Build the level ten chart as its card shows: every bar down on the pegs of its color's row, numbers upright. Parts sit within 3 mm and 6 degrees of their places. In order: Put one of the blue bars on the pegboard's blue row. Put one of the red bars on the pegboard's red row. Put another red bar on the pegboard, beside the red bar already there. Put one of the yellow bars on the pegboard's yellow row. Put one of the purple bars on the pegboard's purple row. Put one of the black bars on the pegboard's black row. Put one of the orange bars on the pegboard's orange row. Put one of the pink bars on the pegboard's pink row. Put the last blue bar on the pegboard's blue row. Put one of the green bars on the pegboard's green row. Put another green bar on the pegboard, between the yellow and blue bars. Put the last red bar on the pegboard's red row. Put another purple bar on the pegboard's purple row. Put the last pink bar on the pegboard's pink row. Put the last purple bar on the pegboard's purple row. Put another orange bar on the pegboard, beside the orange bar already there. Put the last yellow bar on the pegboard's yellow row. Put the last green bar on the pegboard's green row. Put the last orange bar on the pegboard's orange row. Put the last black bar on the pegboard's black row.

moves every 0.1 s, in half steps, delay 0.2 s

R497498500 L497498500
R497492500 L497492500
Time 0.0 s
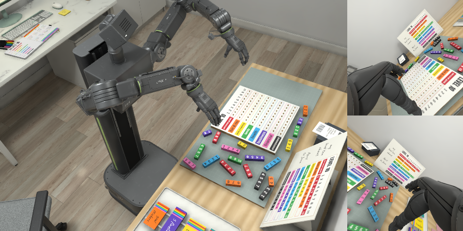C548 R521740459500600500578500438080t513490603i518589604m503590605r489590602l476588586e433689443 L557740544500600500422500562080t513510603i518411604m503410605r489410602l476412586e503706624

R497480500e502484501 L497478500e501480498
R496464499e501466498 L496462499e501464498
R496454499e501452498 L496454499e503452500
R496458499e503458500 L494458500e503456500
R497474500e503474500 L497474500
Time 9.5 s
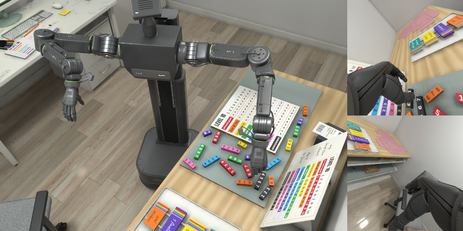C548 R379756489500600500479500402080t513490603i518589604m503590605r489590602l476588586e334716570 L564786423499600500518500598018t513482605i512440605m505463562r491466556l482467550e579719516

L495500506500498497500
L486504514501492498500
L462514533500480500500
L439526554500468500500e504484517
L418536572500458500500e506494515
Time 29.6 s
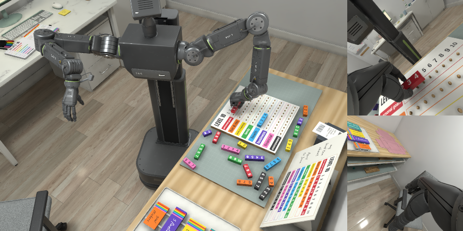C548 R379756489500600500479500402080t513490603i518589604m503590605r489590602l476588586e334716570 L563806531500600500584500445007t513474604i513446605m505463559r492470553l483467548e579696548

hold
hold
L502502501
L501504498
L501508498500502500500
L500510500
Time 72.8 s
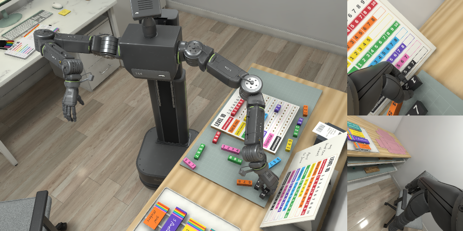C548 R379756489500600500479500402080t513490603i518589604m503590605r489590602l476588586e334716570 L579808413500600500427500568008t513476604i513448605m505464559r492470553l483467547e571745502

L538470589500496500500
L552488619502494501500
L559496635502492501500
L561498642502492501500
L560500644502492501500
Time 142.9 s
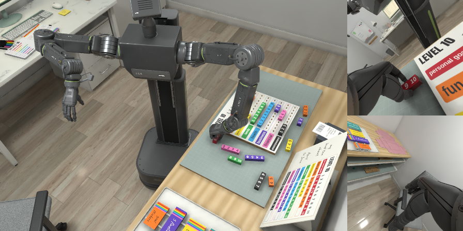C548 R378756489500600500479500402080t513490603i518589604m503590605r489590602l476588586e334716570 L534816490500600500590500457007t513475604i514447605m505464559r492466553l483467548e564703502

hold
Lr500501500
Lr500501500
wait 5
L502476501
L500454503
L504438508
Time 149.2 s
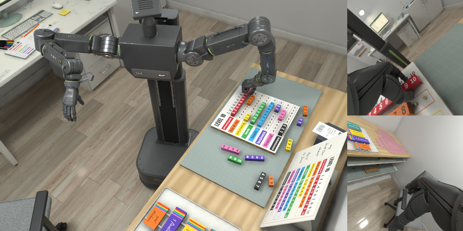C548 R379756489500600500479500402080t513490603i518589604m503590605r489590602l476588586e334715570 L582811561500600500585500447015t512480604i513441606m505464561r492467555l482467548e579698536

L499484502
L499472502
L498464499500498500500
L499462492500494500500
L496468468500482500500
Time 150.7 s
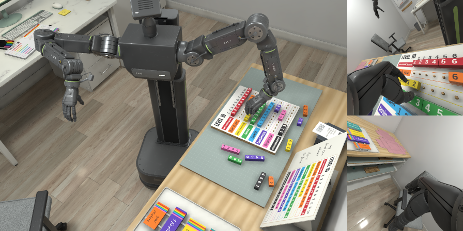C548 R379756489500600500479500402080t513490603i518589604m503590605r489590602l476588586e334715570 L579803510500600501591499540015t513480604i513441606m505464562r491466555l482467550e576693534

L488498346496412499500
L489500348497412500500
L489500348497412500500
L490502359497418500500
L492502379497428497500
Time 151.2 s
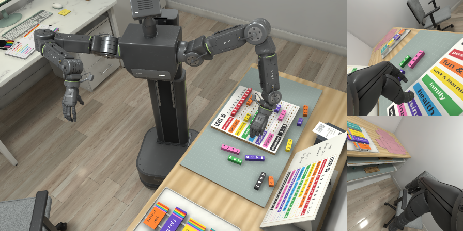C548 R378756489500600500479500402080t513490603i518589604m503590605r489590602l476588586e334715570 L576803477499600501548499588015t513480604i513441606m505464562r491466555l482467550e576696530

L495500410497446497500
L495500444498466499500
L498498472497482500500
hold
hold
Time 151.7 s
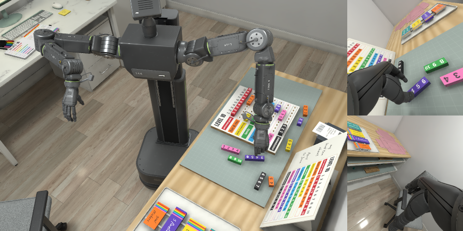C548 R379756489500600500479500402080t513490603i518589604m503590605r489590602l476588586e334716570 L575804458500600501513499599015t513480604i513441606m505464562r491466555l482467550e578702527

hold
L500518500t500501500i500499499
L498538499498498499500t500502500
L498550499
L500548500i500499500
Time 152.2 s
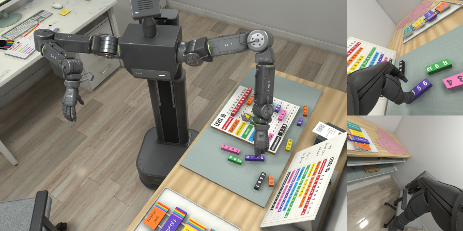C548 R378756489500600500479500402080t513490603i518589604m503590605r489590602l476588586e334716570 L575807457500600500511500599016t512481604i513441605m505464562r491466555l482467550e581706528

L500538503
L499526502
L499512502
L499504502
hold
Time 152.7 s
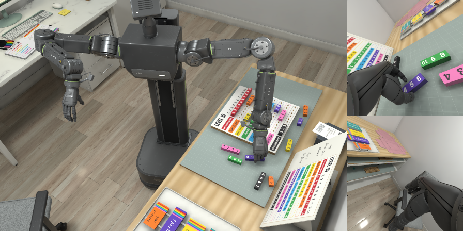C548 R379756489500600500479500402080t513490603i518589604m503590605r489590602l476588586e334716570 L575815457500600500511500599018t512482604i513440605m505464562r491466555l482467550e584716529

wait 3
L500498503
hold
hold
Lt500495500i500504500
L500500503
Lt500495500i500504500
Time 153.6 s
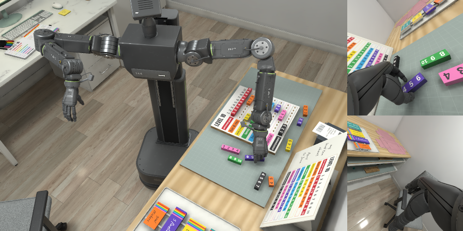C548 R379756489500600500479500402080t513490603i518589604m503590605r489590602l476588586e334716570 L575815457500600500511500599017t512481604i513440605m505464562r491466555l482467550e584716530

L500502503t500495500i500504500
Lt500496500i500504500
Lt500496500i500504500
Lt500498499i500503499
Lt501493498i501507498m500500498r500500498l500500498
Lm500500497
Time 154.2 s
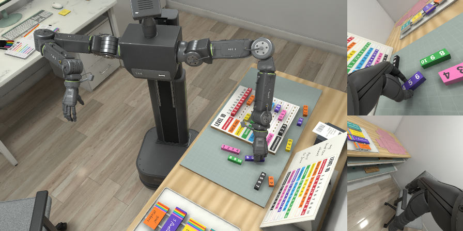C548 R379756489500600500479500402080t513490603i518589604m503590605r489590602l476588586e334716570 L575815457500600500511500599007t513475604i513446605m505464560r491467554l482467548e584716530

Lr500502500
Lr500502499l501500499
hold
Lr500502499
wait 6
L499476502
L500452503
L502436507500504500500
L504436517500514500500
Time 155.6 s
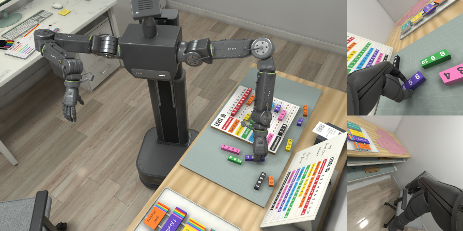C548 R379756489500600500479500402080t513490603i518589604m503590605r489590602l476588586e334716570 L576811457500600500511500599007t513475604i513446605m505464559r492470553l483467547e583713530

L518454538500538500500
L530472564500562500500
L543488586502584501500
L550496599503596500500
L555500606503602500500e498512480
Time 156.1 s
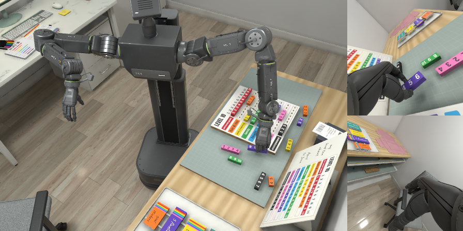C548 R378757489500600500479500402080t513490603i518589604m503590605r489590602l476588586e334716570 L580803466501600499541501591007t513475604i513446605m505464559r492470553l483467547e576699525

L556500607503602500500
L555500606503602500500
L555500606503602500500
L555502606503602500500
L555500606503602500500
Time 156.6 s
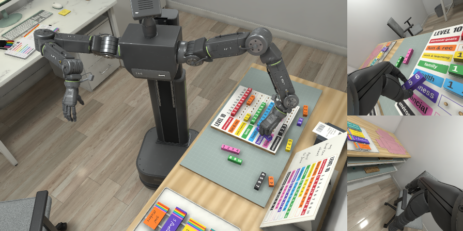C548 R379756489500600500479500402080t513490603i518589604m503590605r489590602l476588586e334716570 L593803490500600499595500530007t513475604i513446605m505464559r492470553l483467547e577703523

L553504605503602500500
L551506601503600500500
L546508588503588500500
L538508573503572500500
L526508550503548500500e499508492
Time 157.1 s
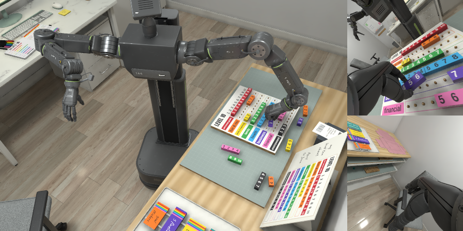C548 R379756489500600500479500402080t513490603i518589604m503590605r489590602l476588586e334715570 L603804509500600499594500465007t513475604i513446605m505464559r492470553l483467547e580708524

L514506530501528498500
hold
hold
hold
hold
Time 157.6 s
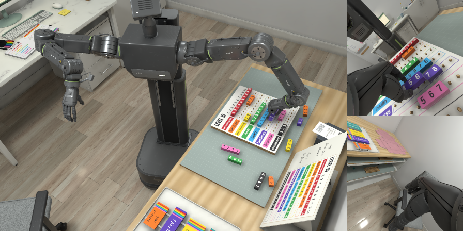C548 R379756489500600500479500402080t513490603i518589604m503590605r489590602l476588586e334716570 L607805515500600500584500445007t513475604i513446605m505464559r492470553l483467547e579708523

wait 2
L496500499
L494502498
L496506499
L499510502
L500512503
L500512503
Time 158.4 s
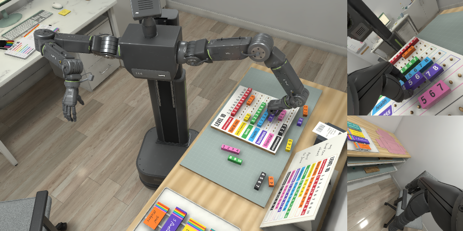C548 R379756489500600500479500402080t513490603i518589604m503590605r489590602l476588586e334716570 L606806515500600500584500445007t513475604i513446605m505464559r492470553l483467547e580709523

L500512503
L500512503
L500512503
L499512502
L499512502
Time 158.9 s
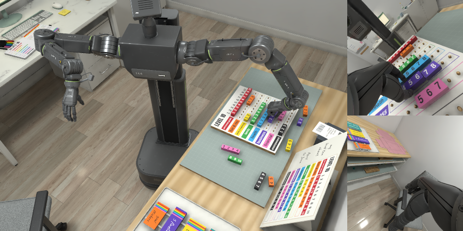C548 R379756489500600500479500402080t513490603i518589604m503590605r489590602l476588586e334716570 L606809515500600500584500445007t513475604i513446605m505464559r492470553l483467547e580712523

hold
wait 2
Lt501495499i501505499r500501500
Lt500498500i500502500
Lt500501500i500499500r500499500
L497498503t500501500i500499500r500499500
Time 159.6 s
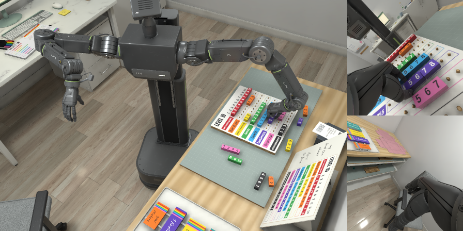C548 R379756489500600500479500402080t513490603i518589604m503590605r489590602l476588586e334716570 L606811515500600500584500445009t513476605i513445605m505464559r492470554l483467547e581713523

Lt500502500i500498500
Li500498500
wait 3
Li499498500
L499494502
L499492502i499497500
L499486502i500497500
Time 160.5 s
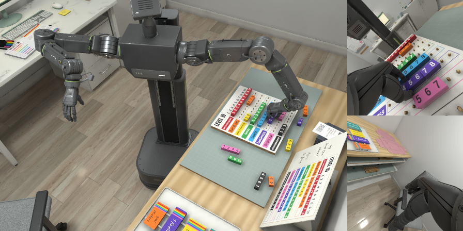C548 R379756489500600500479500402080t513490603i518589604m503590605r489590602l476588586e334716570 L606811515500600500584500445011t513477605i513444605m505464559r492470554l483467547e581713523

L497478503i500499500
L497468503t500501500i500501500
L493464499500496500500m500500502r500499500l500500501
L486466491500488500500
L459476471500466500500t500501500
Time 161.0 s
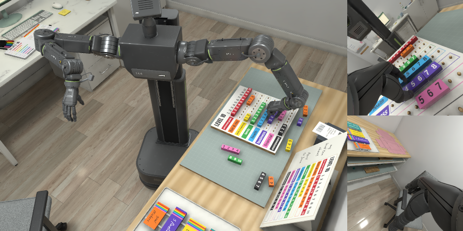C548 R379756489500600500479500402080t513490603i518589604m503590605r489590602l476588586e334716570 L606807515500600500584500445012t513478605i513442605m505464559r492470554l483467547e579709523

L432488448500440500500m500499502r500499500l500500502
L406496429500418500500r500499500
L392498420499406502500r500499500
L386498415499400502500r500499500e480458502
L383498412499398502500e479456503
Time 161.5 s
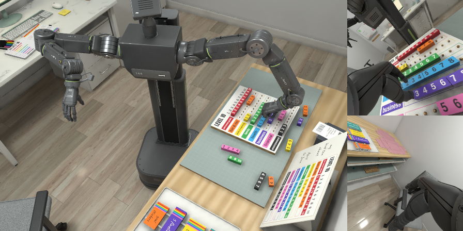C548 R379756489500600500479500402080t513490603i518589604m503590605r489590602l476588586e334716570 L594803505501600500598499479013t512479605i513443605m505463562r492468554l482467550e576701523

L384496411499398502500r500499501e481460507
L384498411497398503500e489466519
L384498411496398502500
L386500415496400502500r500499501
L401502428499410502500
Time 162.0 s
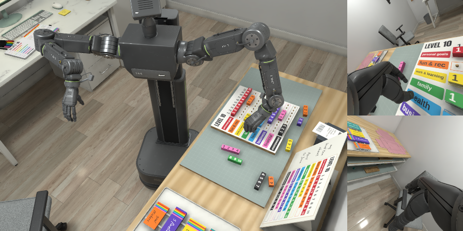C548 R378756489500600500479500402080t513490603i518589604m503590605r489590602l476588586e334715570 L569803485501600500585499553013t513479605i513443605m505463562r492467555l482467550e573694525

L417502443500426503500
L443502462500452503500
L464500478499474502500
hold
L493498496
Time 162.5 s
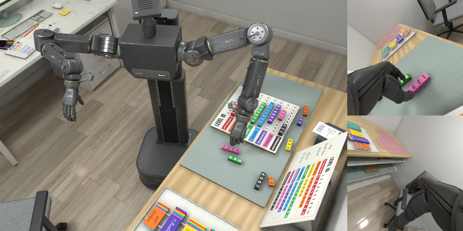C548 R379756489500600500479500402080t513490603i518589604m503590605r489590602l476588586e334715570 L551804472500600500544500590013t513479605i513443605m505463562r492466556l482467550e583706537

L497498500
hold
L500500503500500500500
hold
hold
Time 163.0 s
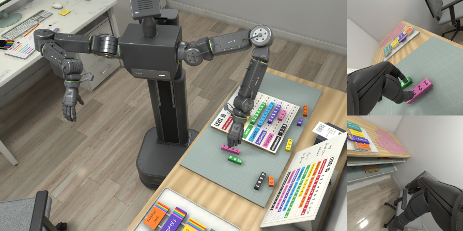C548 R379756489500600500479500402080t513490603i518589604m503590605r489590602l476588586e334715570 L549804471500600500541500591013t513479605i513443605m505463562r492466556l482467550e583707539

L499498502
hold
L500508503t500503500i500497500
L499526504
L499542504t500503500
L497548503
L500542503
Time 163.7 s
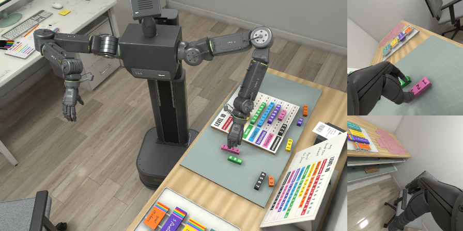C548 R378756489500600500479500402080t513490603i518589604m503590605r489590602l476588586e334715570 L549809471500600500541500591017t512482605i513440605m505463563r492466556l482467550e585712539

L500532503
L500520503
L499510502
hold
hold
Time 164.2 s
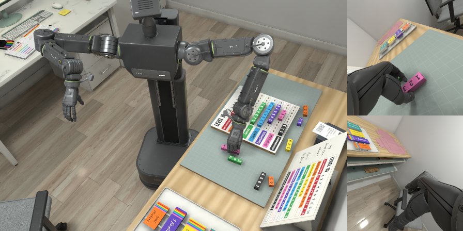C548 R379756489500600500479500402080t513490603i518589604m503590605r489590602l476588586e334715570 L549815471500600500541500591018t512482605i513440605m505463563r492466556l482467550e586719538

hold
L500500503t500494500i500504500
L500502503
Lt500494500i500504500
L500502503t500495500i500504500
Li500504500
L499500502i500502500
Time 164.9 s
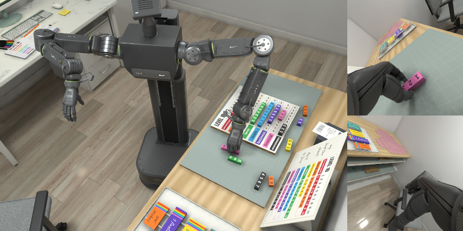C548 R379756489500600500479500402080t513490603i518589604m503590605r489590602l476588586e334715570 L549815471500600500541500591010t512476605i513444605m505463563r492466556l482467550e586719538

Lt500496499i500504499m500500499r500500499
Lt501492498i501508498m500500497r500500497l500500498
hold
Lt501491498i501509498r500502500
Li501508498r500502499
Lt501491497
Lr500502499
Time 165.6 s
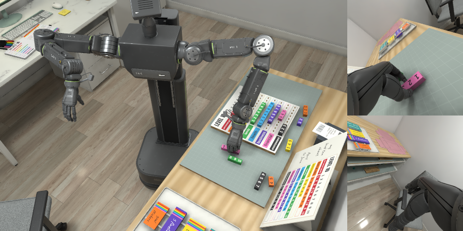C548 R379756489500600500479500402080t513490603i518589604m503590605r489590602l476588586e334715570 L549815471500600500541500591007t512474605i513446605m505463560r492468553l482467548e587720538

hold
hold
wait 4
L500476503
L500454503
L508436506500494500500
